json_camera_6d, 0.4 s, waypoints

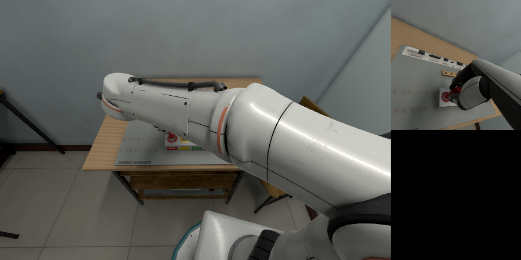R -102 -13 637, 1 62 79, 46 -70 54, 9, tips 23 51 176, 34 79 177, 7 85 178, -15 61 80, -31 59 72. Camera 1434, 0 -63 -77
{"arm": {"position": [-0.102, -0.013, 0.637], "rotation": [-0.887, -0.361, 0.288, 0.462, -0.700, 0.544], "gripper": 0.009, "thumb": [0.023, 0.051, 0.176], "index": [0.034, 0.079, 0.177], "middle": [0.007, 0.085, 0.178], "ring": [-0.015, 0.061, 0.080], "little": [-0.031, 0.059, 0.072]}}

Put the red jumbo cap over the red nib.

{"arm": {"position": [-0.101, -0.017, 0.631], "rotation": [-0.887, -0.359, 0.290, 0.462, -0.699, 0.546], "gripper": 0.000, "thumb": [0.024, 0.079, 0.165], "index": [0.031, 0.067, 0.172], "middle": [0.008, 0.069, 0.171], "ring": [-0.015, 0.062, 0.079], "little": [-0.031, 0.059, 0.072]}}
